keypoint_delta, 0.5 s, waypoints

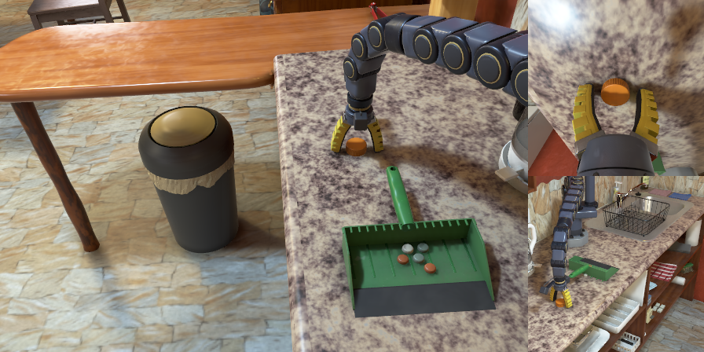R 132 620 765, 0 100 0, 100 0 -7, 57. Camera 635, -5 67 74, 100 8 0

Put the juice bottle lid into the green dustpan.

R500500500526500499474500502
